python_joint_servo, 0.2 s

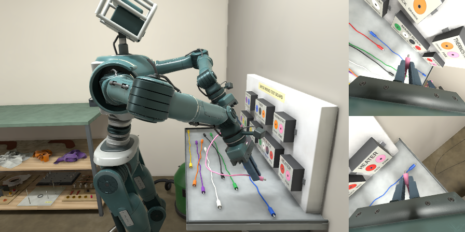R joints 102 65 -122 117 -127 62 -86, 482 -324 115, 47 -14 -87, -46 -88 -10, 11. L joints 101 0 -101 96 -114 76 -49, 469 -104 208, 54 -10 -84, 38 -86 35, 11. Torso joints 470. Base. Camera 263 -964 507, -4 96 -29, 100 3 -4
right.servo_j([1.775, 1.129, -2.123, 2.044, -2.210, 1.077, -1.494])
right.gripper.move(0.011)
left.servo_j([1.768, 0.006, -1.769, 1.677, -1.988, 1.330, -0.862])
left.gripper.move(0.011)
torso.move(0.470)
base.move(0.000, 0.000, 0.000)

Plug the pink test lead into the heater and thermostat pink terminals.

right.servo_j([1.768, 1.139, -2.126, 2.011, -2.188, 0.954, -1.674])
right.gripper.move(0.000)
left.servo_j([1.764, -0.035, -1.742, 1.600, -2.007, 1.230, -0.992])
left.gripper.move(0.000)
